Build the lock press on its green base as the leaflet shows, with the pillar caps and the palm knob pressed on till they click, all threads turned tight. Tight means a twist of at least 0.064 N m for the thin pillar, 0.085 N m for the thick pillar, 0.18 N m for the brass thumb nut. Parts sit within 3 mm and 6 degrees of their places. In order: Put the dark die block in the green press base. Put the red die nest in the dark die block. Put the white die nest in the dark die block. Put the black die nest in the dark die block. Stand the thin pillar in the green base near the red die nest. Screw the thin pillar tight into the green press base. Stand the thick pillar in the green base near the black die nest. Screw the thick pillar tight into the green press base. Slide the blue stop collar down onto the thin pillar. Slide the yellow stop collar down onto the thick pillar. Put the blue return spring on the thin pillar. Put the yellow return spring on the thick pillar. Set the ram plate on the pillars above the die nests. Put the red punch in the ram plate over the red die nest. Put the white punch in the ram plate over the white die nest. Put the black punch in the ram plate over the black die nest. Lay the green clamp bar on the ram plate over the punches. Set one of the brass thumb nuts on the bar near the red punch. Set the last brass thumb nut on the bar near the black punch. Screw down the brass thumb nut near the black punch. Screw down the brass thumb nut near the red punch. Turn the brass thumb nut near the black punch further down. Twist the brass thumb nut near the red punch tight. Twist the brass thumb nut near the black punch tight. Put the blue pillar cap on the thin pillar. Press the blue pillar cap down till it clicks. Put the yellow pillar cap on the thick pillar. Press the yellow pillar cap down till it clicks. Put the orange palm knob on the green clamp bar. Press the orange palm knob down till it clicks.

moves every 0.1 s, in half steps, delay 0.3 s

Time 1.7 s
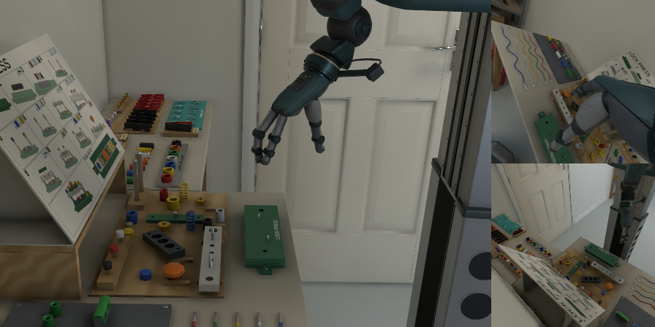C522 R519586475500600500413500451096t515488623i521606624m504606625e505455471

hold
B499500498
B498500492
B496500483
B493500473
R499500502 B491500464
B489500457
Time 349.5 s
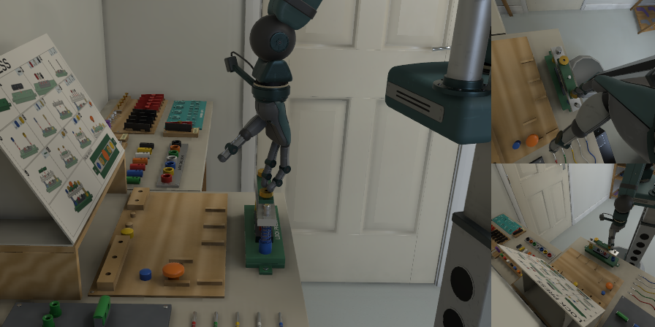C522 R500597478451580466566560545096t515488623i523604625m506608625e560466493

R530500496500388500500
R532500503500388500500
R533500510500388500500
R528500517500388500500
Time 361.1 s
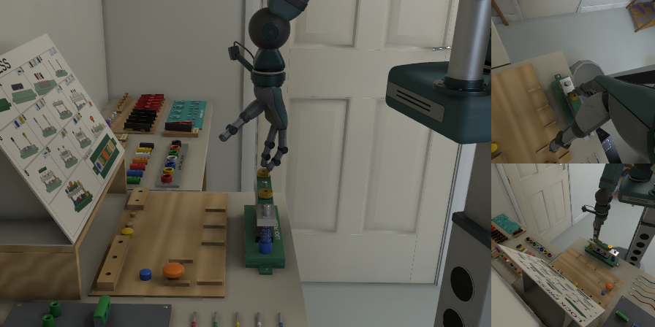C522 R499597505447581474573559534096t515488623i523604625m510611624e559466506

hold
hold
hold
R504498487499454502500
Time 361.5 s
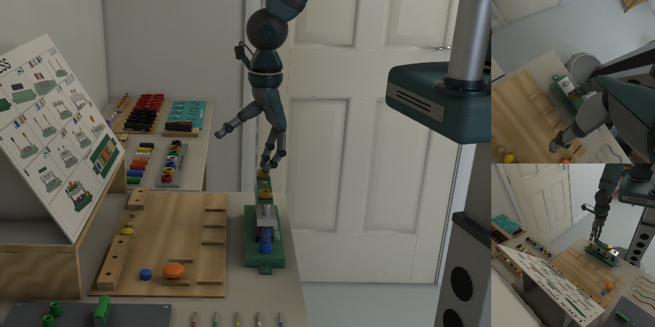C522 R498597506442580486578560518096t515488623i523604625m507607626e559466506

R510494474499408502500
R519494472499388502500
R523496478499386502500m501501499
R528498483500386500500
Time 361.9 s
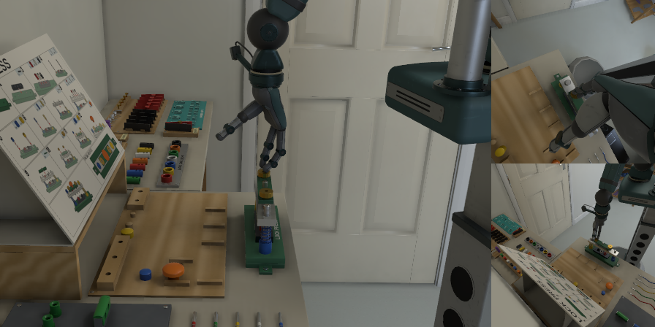C522 R499597504446580474572560535096t515488623i523604625m505605626e559466506

R531500488500388500500
R533500495500388500500
R533500501500388500500
R531500509500388500500
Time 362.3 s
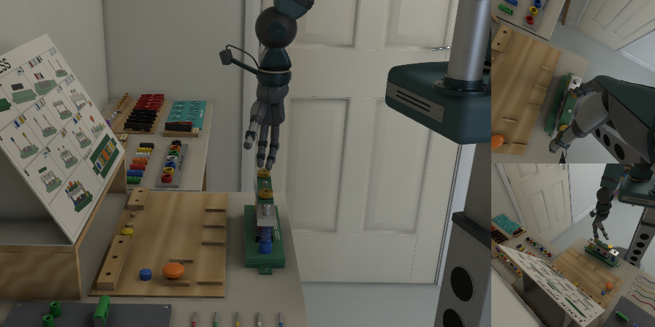C522 R505596498483580442523560576096t515488623i523604625m506606625e561464506

R529500515500390500500
R525500520500390500500
R522500523500388500500
R517500528500388500500
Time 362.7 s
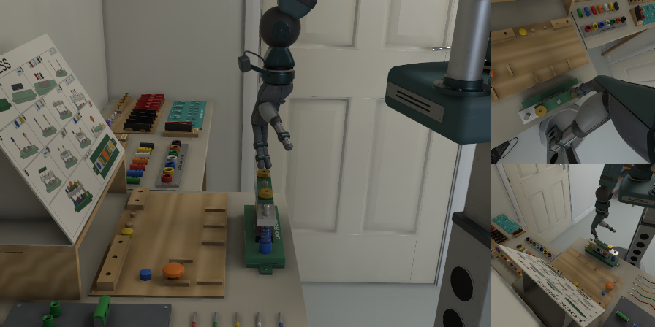C522 R514596499530580448460560569096t515488623i523604625m506606625e562463508

R509500532500388500500
R503500532500388500500
R497500532500386500500
R489500530500386500500
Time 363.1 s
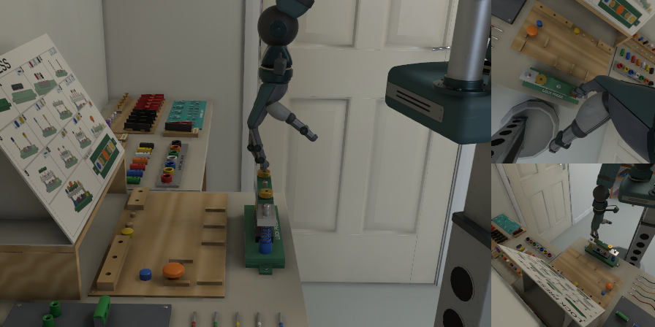C522 R519596506558580486422560519096t515488623i523604625m506606625e561463509

R483500528500384500500
R478500525500382500500
R473498521500382500500
R471500514500382500500
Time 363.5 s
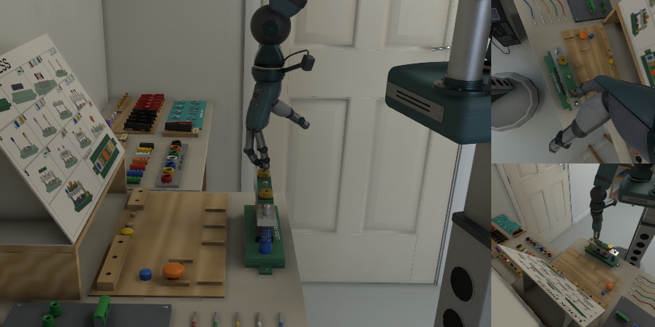C522 R517596514550580533433560456096t515488623i523604625m506606625e560465510

R467500507500382500500
R467500499500380500500
R467500490500380500500
R469500485500380500500
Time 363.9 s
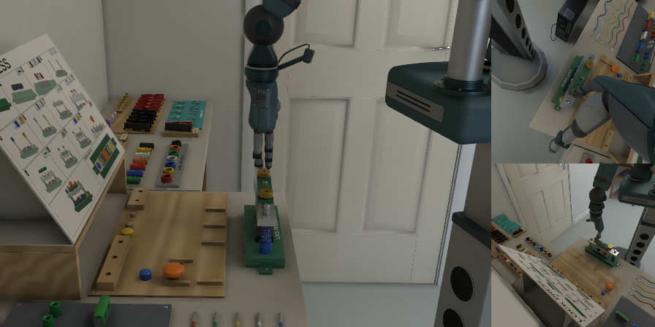C522 R510596519507580560490560421096t515488623i523604625m506606625e559466510

R473500479500380500500
R479502473500380500500
R487506473500396500500
R500508494500478500500
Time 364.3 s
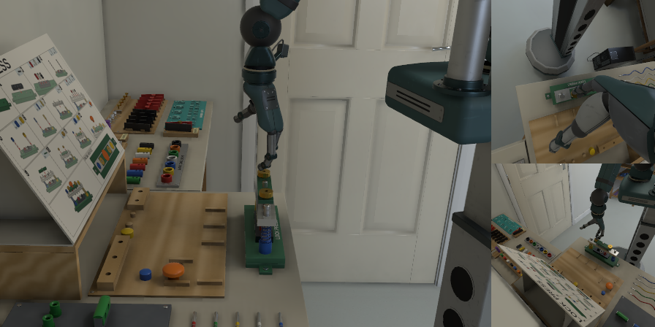C522 R501596516459580544555560442096t515488623i523604625m506606625e558467508

R509506517500566500500
R517504528500610500500
R523504528500622500500m501501500
R527504521499624502500
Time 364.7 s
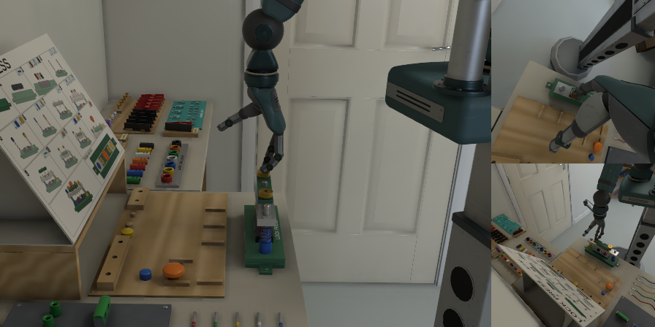C522 R498597512443580519576560474096t515488623i523604625m506605625e558467507

R531504515499622502500
R533504508500622500500m500501501
R535504502500622500500
R533504495500622500500
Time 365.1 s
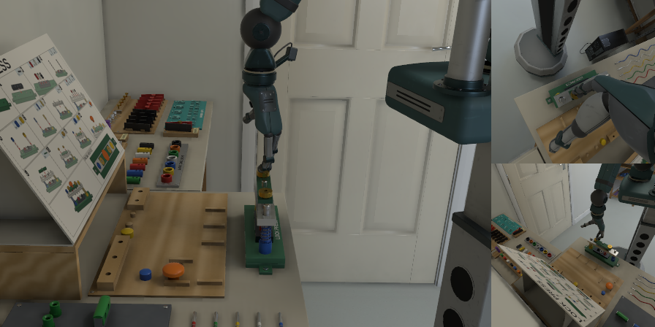C522 R505597518482580557524560424096t515488623i523604625m507606625e557467508

R533506489500620500500
R528508483500620500500
R523506478499620498500
R518506474499618498500m499499501
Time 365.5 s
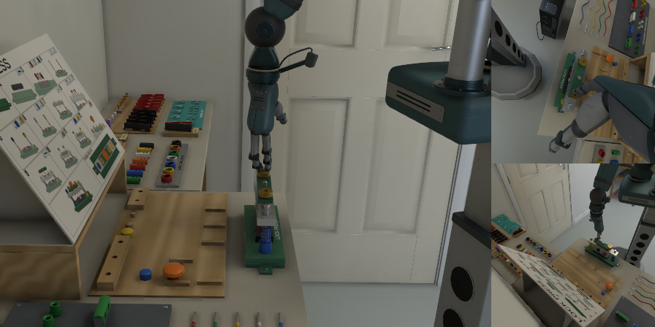C522 R514597517531580551457560432096t515488623i523604625m507608625e558466510

R515506471499618498500
R507506471499616496500
R501506469499616496500m499498501
R494508471499614496500
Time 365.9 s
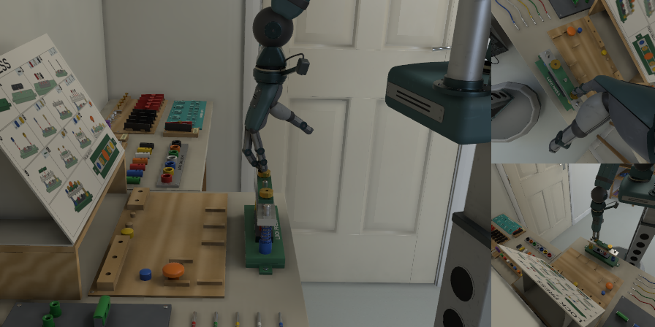C522 R518597511557581516422559478096t515488623i523604625m507608625e560465510

R489506474499614496500m498498501
R484506477499614496500
R479506479499614496500m498499501
R475506486499614498500
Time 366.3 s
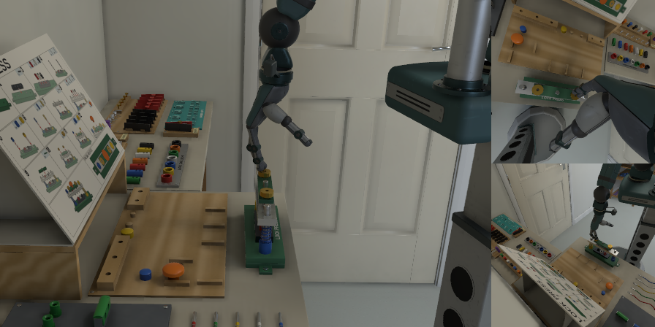C522 R516597502547581464435559548096t515488623i523604625m507607625e561464509

R471506492499614498500
R471506498499614498500m500500501
R469506506501614498500
R471506512500616500500
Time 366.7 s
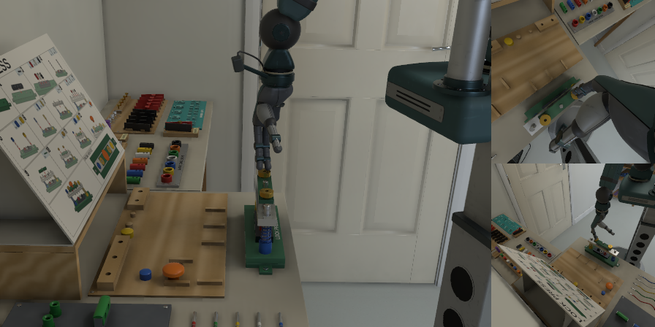C522 R509597498506580440491560579096t515488623i523604625m505605626e561464507

R472506517500618500500m500500501
R477504520500618500500
R481502523499610502500
R487502515501572502500
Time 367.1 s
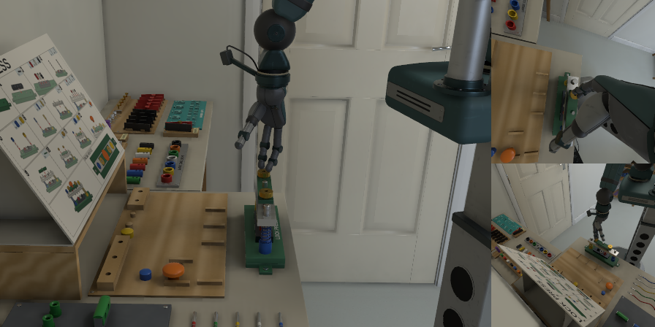C522 R502597501461580455553560560096t515488623i523604625m506605626e560465506

hold
R494506500
Rm498495500
hold
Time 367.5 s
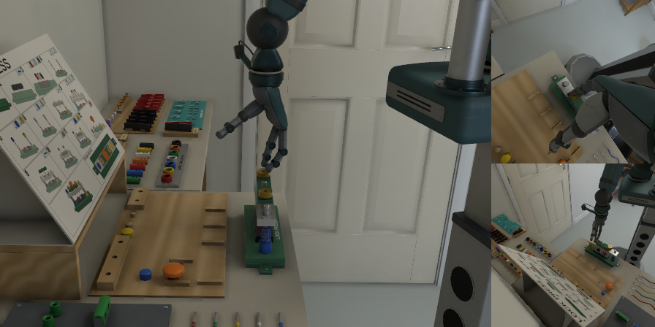C522 R499597506443581486579559519096t515488623i523604625m507610625e559466506

R493504494501496504500m498494500
R498496485501470504500m498494501
R504490474499440504500
R514488467499412502500m501501500
R521490463499392502500m501502500
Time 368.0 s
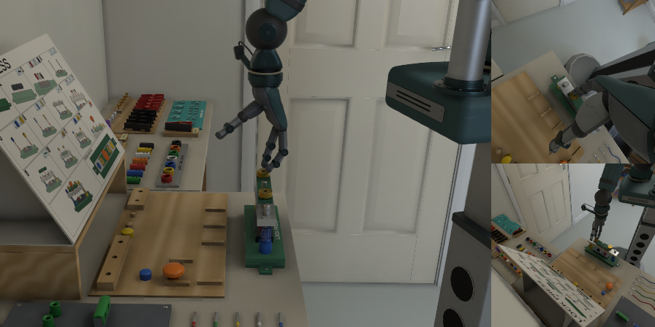C522 R498597506443581485579559519096t515488623i523604625m507608624e558466506

R525496464499384502500
R530500467500382500500
R533500474500382500500m500501500
R535500481500382500500
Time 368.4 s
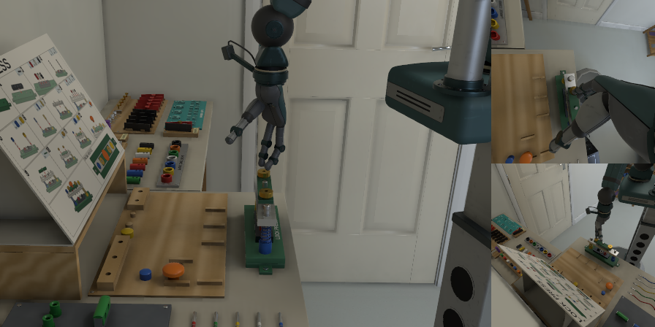C522 R501595498460580455554560559096t515488623i523604625m506605625e561464505

R534500489500382500500
R532500497500382500500
R528500504500382500500
R525500507500382500500
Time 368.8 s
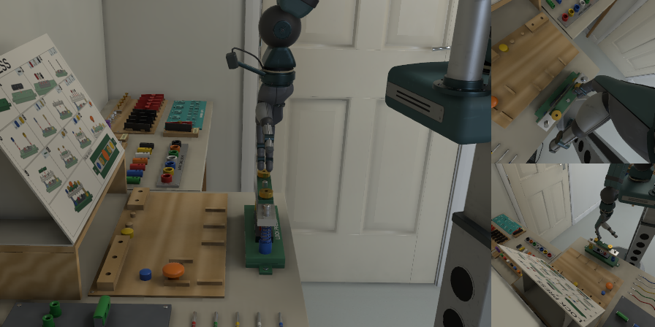C522 R510595492508580440490560579096t515488623i523604625m506606625e562463504

R517500511500382500500
R512500516500382500500
R505500518500382500500
R499500518500382500500
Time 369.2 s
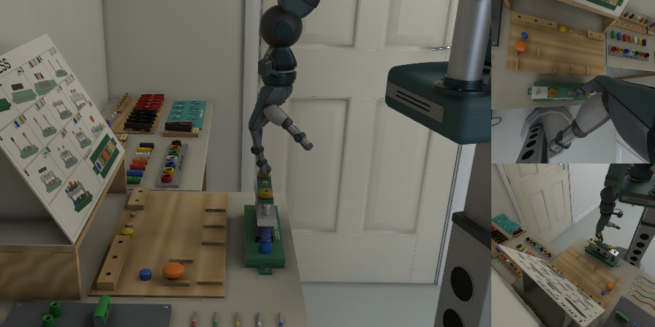C522 R517595493546580462439560551096t515488623i523604625m506606625e562463504

R489498516500382500500
R483498514500382500500
R479500508500382500500
R474500505500382500500
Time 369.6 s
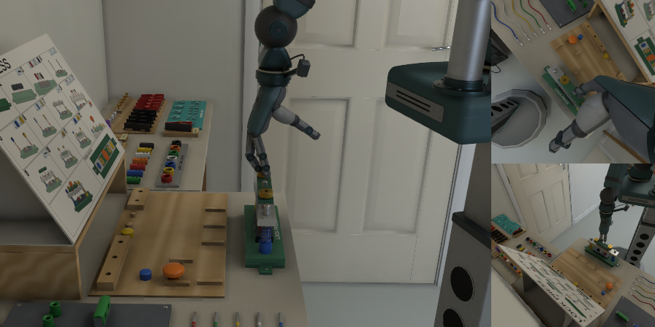C522 R519595499558580516423560478096t515488623i523604625m506606625e561464504

R470500497500382500500
R467500490500384500500
R468500482500382500500
R467500476500382500500
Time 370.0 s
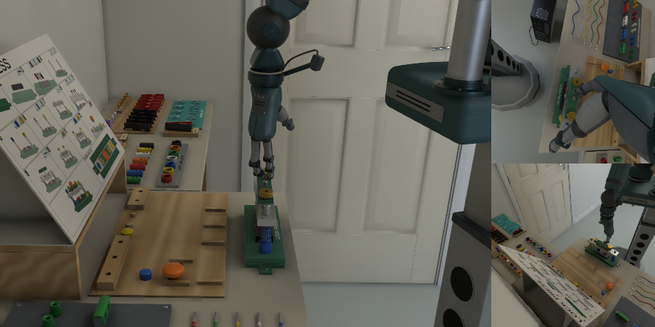C522 R513595502525580555466560427096t515488623i523604625m506606625e560465501

R469500470500382500500
R475500465500382500500
R481502459500382500500
R486506456500386500500
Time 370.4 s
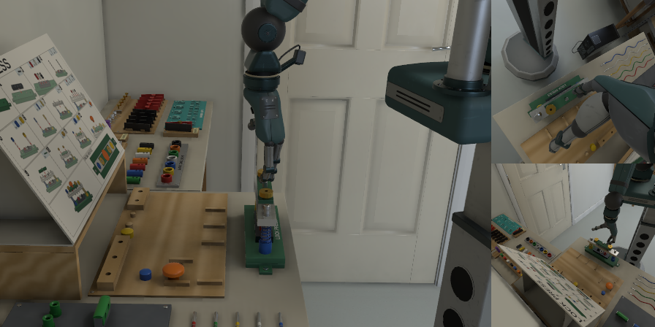C522 R504595499475580555533560427096t515488623i523604625m506606625e559466498

R493510460500404500500
R498512472500438500500
R502510499500512500500
R506508523500580500500
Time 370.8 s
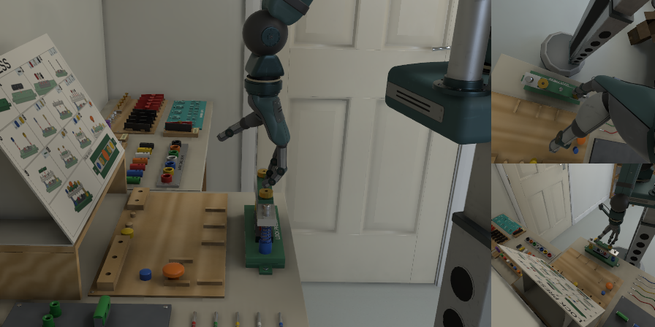C522 R498595489443580518576560477096t515488623i523604625m506606625e559467495

R512506531500614500500
R516504532499622502500
R521504527499624502500
R525504522499624502500
